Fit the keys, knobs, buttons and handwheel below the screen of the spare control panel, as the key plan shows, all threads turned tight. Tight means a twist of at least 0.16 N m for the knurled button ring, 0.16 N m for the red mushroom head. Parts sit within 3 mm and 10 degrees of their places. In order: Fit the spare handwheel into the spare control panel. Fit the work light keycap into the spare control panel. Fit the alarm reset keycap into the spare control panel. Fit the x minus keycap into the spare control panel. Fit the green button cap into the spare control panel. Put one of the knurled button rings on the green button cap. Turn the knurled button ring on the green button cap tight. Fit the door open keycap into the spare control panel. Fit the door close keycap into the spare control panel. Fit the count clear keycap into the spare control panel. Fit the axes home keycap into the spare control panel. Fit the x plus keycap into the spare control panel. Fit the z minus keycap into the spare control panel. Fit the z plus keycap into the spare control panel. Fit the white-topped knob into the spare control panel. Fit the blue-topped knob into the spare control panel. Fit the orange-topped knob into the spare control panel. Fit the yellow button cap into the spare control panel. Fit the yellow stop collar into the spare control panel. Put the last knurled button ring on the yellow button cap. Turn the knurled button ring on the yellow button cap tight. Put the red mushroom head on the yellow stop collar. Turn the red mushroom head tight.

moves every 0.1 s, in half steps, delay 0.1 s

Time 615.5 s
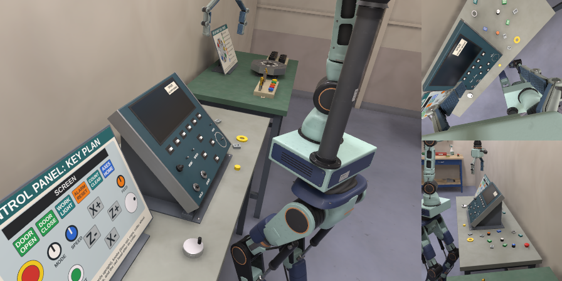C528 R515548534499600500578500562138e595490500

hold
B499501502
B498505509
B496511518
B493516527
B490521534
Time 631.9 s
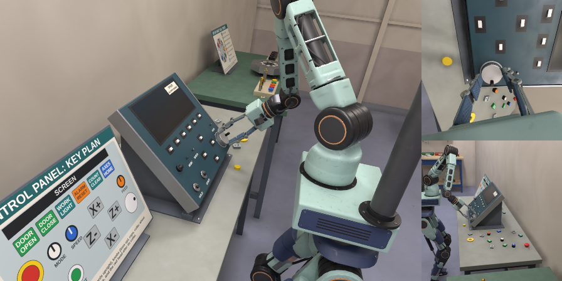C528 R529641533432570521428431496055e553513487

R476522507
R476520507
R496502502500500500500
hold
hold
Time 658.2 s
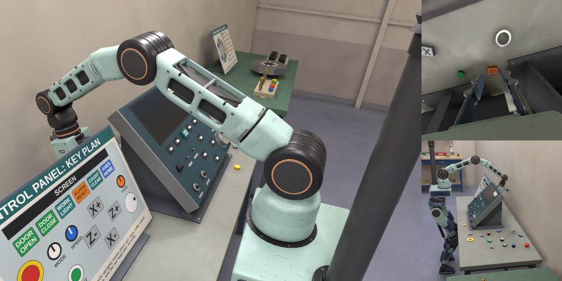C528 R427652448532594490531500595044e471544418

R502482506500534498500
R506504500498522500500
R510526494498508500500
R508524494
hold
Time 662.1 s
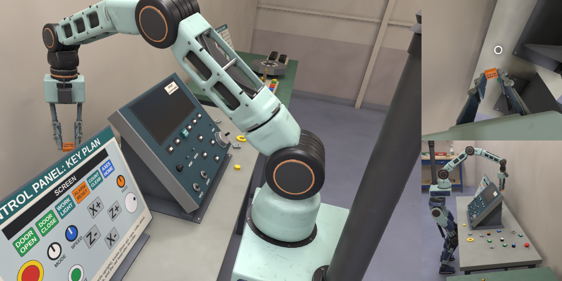C528 R410612455494600495595507530031e484521410

R525396567501544520500
R535402572499544520500
R545406576497544522500
R555416578495544522500
R565422581493546524500
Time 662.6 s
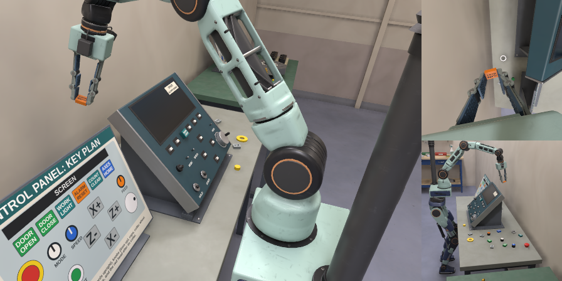C528 R418585473474596501596526489031e498508411

R573434577493544524500
R583444577491544524500
R593456576487544525500
R599468576485544527500
R605486568483544529500
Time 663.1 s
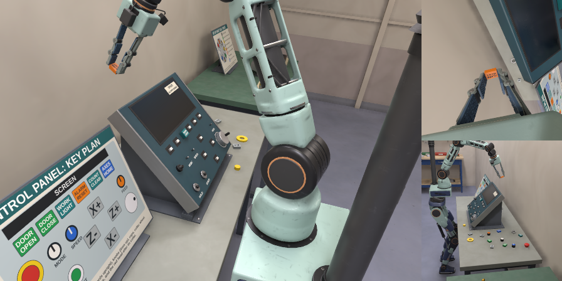C528 R439567495454588508574543449031e514500413

R608502560483542529500
R612520553481542529500
R614536543479540531500
R609550529477536531500
R605564518475534529500
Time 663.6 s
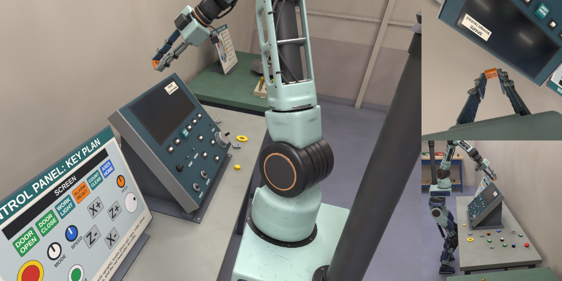C528 R468569511435574515534547418031e528496416

R598578508475532527500
R588588498475530527500
R583598485475528527500
R573602477475526529500e509534566
R557602470475522527500
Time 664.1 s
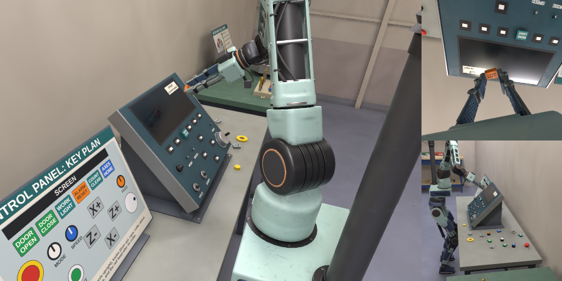C528 R494591512422558521496529405031e534500427

R541596468475520525500
R521580473475518525500
R503560480477514521500
R482540493486508511500
R470524505
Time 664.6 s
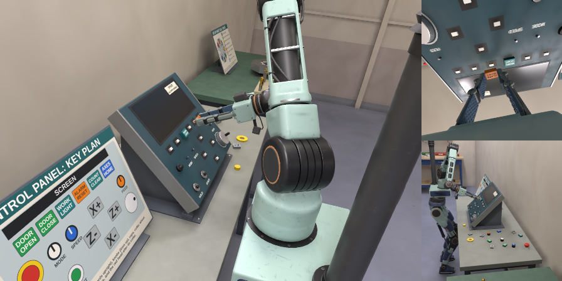C528 R503615505413543525473501404031e537514447

R476512505500500500500
hold
R500500500
hold
hold
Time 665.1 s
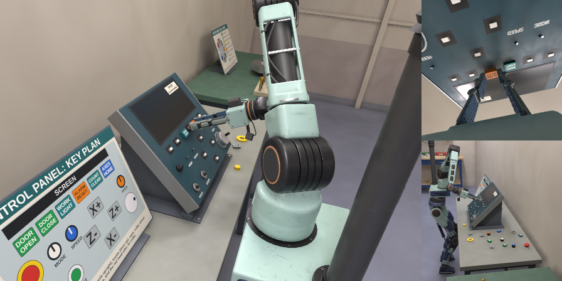C528 R499618506413542525473501404031e536515448

R500500502
R498502504502502502500
R496506504
R494508504
R492508502
R492508502
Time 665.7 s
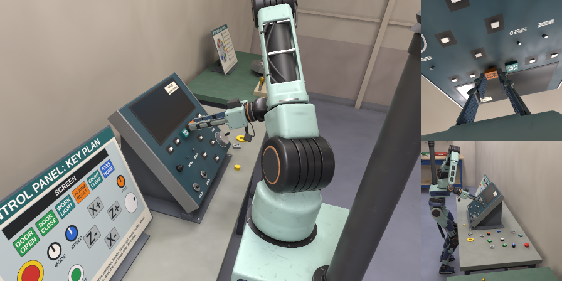C528 R498619507413541526472501404031e535516449

R492508502
R492508502
R492508504
R490510504
R488512506
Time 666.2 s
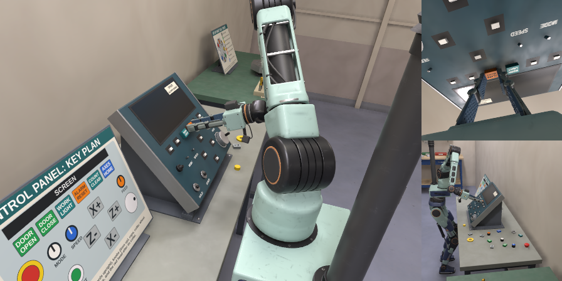C528 R497620507412541526472501404031e535517450

R486516505
R498502502
hold
hold
hold
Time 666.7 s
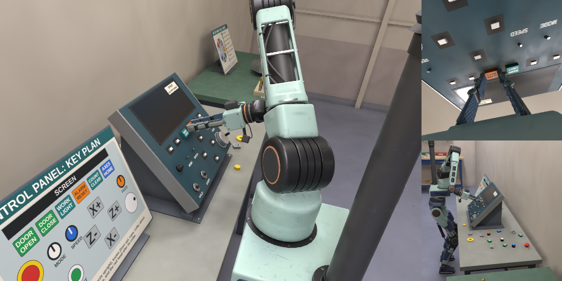C528 R497620507412541525473501404031e535517450

hold
hold
R500500500
R502496500
R504496500
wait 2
R500500500500500500500
hold
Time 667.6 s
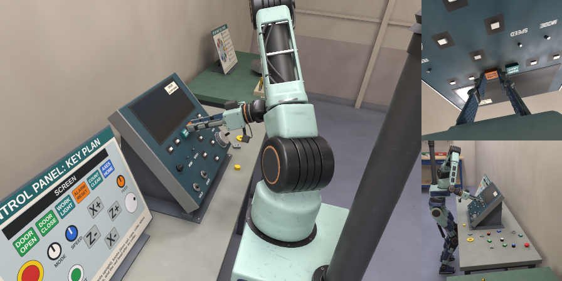C528 R497620507412541525473501404031e535517450

hold
hold
R502500500500500500510
hold
hold
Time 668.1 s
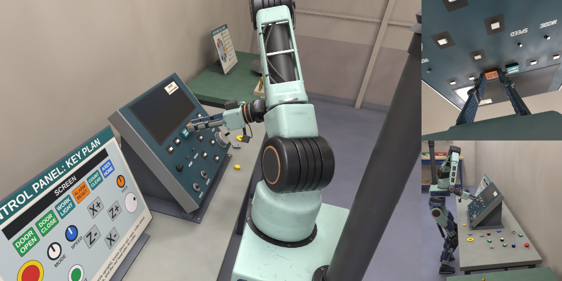C528 R497620507412541525473501404036e535517450

hold
R506496496
R522486493500502500500
R534476493502500494500
R530470499507494480500
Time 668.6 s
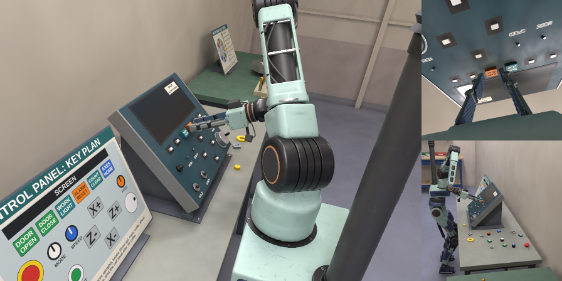C528 R500618506413541526472501404042e536516449

R514456509512486462503
R493428518516478449500
R475402525520470441500
R457392522520466441500
R441394512518464443500
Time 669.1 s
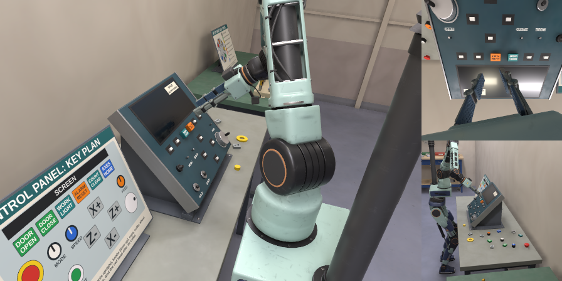C528 R499600510432571519496522403045e532501429

R428402497518460449500
R419408485516456453500
R411420470512454456500
R406432458510452460500
R404446448507450466500
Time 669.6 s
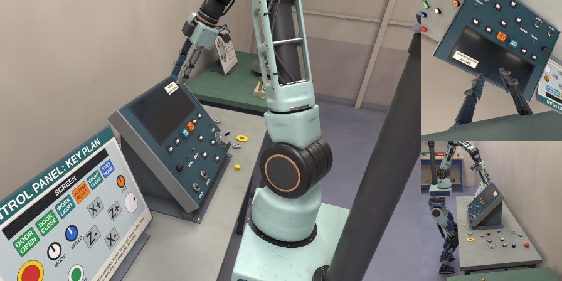C528 R476573504467594510550526417045e522497413

R400458440507448470500
R399472430505448474500
R401484424503448478500
R403498418501448480500
R407512416501450484500
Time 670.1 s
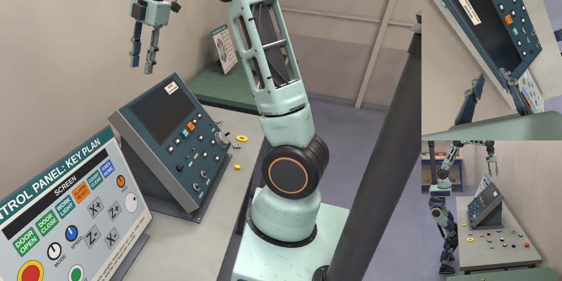C528 R452566487486599505584515448045e512500411

R411526414501450486500
R418538413500452488500
R419550415500454492500
R425558419498456494500
R431570421498458496500
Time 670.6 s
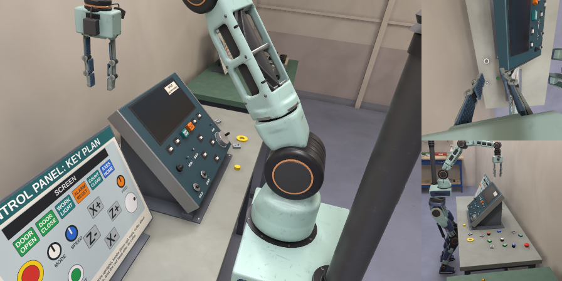C528 R429575464496600502599504491045e501505407

R435578425498460496500
R441584426500462498500
R443588430500466498500
R449592434498466500500
R450596442498468500500
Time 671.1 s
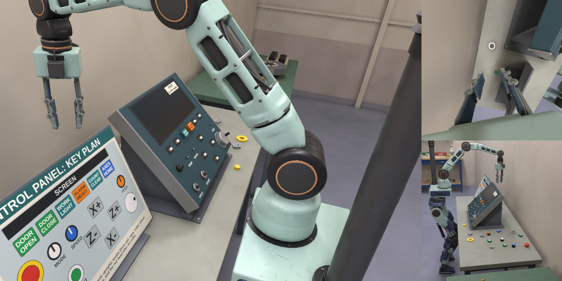C528 R413598444500600501596500526045e490512402

R454602442500470500500
R456600444500472500500
R460602446500472502500e459544484
R464598454500472502500e461546484
R468596461500474502500
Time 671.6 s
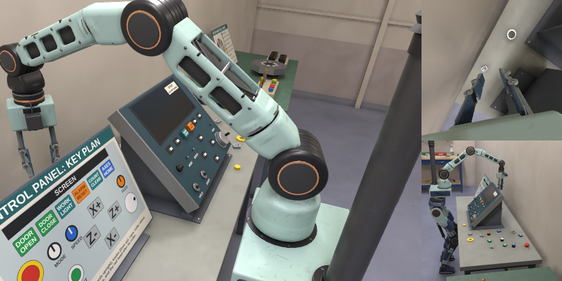C528 R401626429501600500585499552045e478523399

R469590467500476502500
R475586471500474500500
R481576477500476500500
R491564488500486502500
R496544496
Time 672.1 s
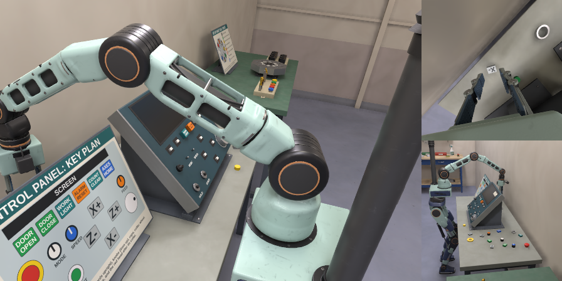C528 R394649421501600500571499570045e469538398

R500520500
hold
hold
R502500500
hold
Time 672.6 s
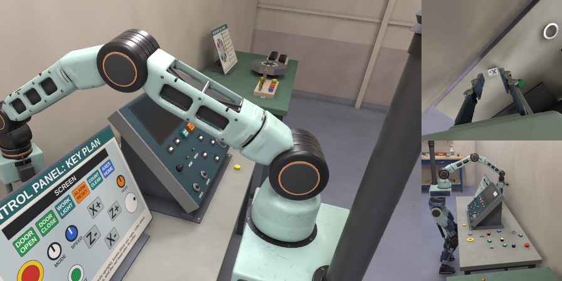C528 R394653420500600500571500571045e467540398

R500500500
hold
hold
R504510500
R506520498500498500500
R506532496
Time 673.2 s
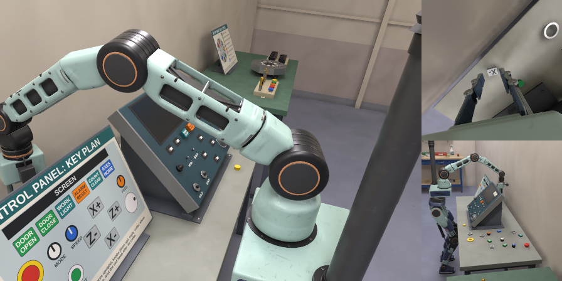C528 R395655420500600500570500571045e467541398

R504536498
R502536498498500500500
R500532500
R500520502
R500512500500500500478
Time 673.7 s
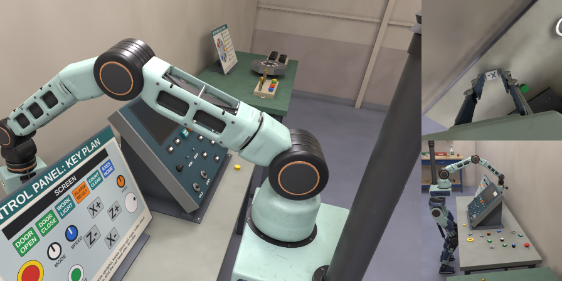C528 R395663420500600499570500571045e466545399

hold
R500502500
hold
hold
hold
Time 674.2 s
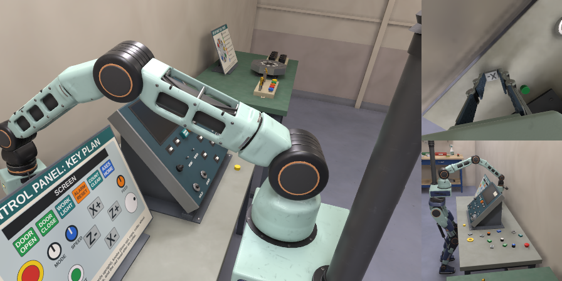C528 R395664420500600499570500571032e465546399

hold
hold
hold
hold
R502476500500502500500
R502450504500506500500
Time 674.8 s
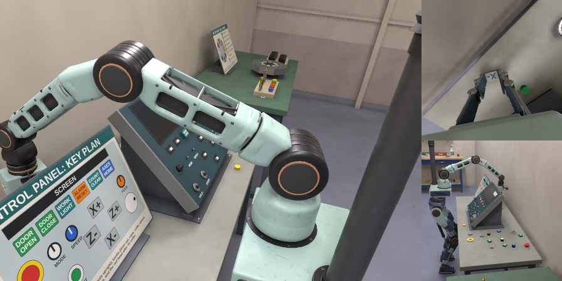C528 R395664420500600499570500571032e465546399

R508426512500514500500
R515416523500518498500
R521406529500520498500
R523402533500520500500
R526398539500520500500
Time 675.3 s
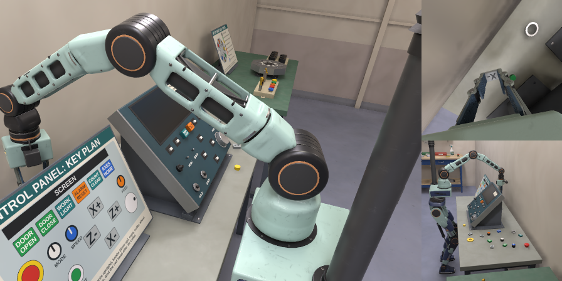C528 R399642425500600500580500560032e471533399

R530394543500522498500
R534392543500524498500
R534392545500524498500
R538390552500524500500
R542394554500526500500
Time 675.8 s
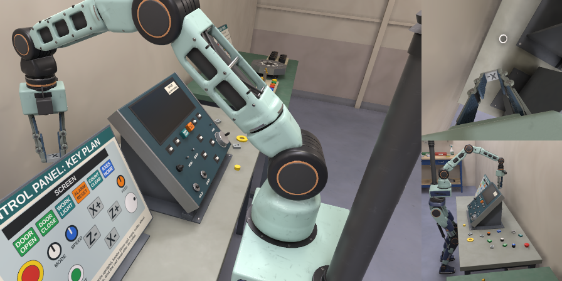C528 R409609439499600500592501540032e485516401

R548396556500528498500
R550400560500528498500
R553406562500530500500
R561408569500534502500
R569418571500536502500
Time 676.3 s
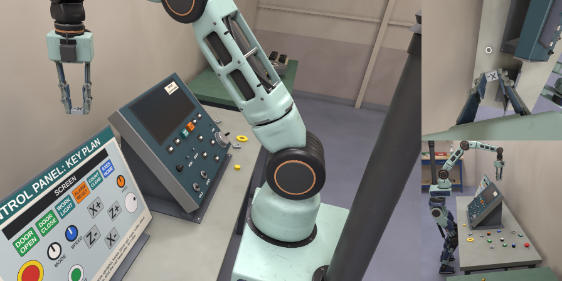C528 R423582456498600500599502512032e496508405

R573430571500538502500
R579442575500542502500
R587454578500544504500
R593470578500546506500
R599484576500548506500
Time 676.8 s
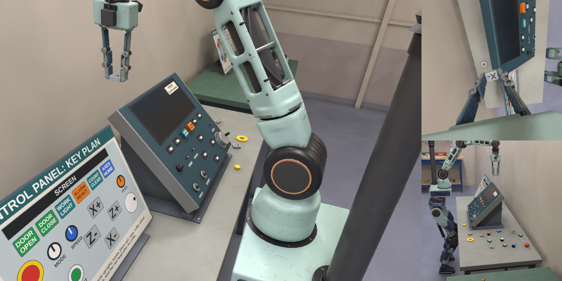C528 R443568474495600501597505476032e505503409

R601502572500548508500
R603518568500548510500
R607532564500548512500
R606542560499548514500
R604552552499546514500
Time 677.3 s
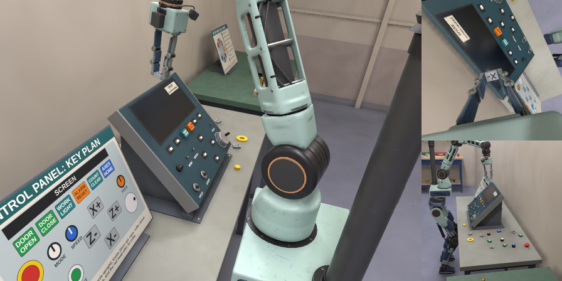C528 R471572493486599503576513436032e516499411

R600558544497544516500
R599568538497542518500
R599574532495542520500
R591580524495540520500
R589586518495540522500
